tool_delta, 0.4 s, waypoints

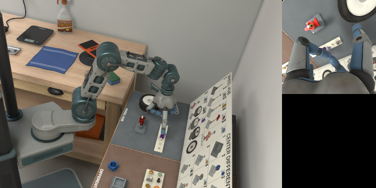R 229 1042 1116, 1 100 0, 100 -1 4, 7, tips 0 -13 127, 98 0 156, 0 13 127, -100 0 154. Base. Camera 1143, 8 63 77, 99 -12 0

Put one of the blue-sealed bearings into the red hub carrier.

R510425505501500483493t500502499i500500500m500498498r502500501 B500500500
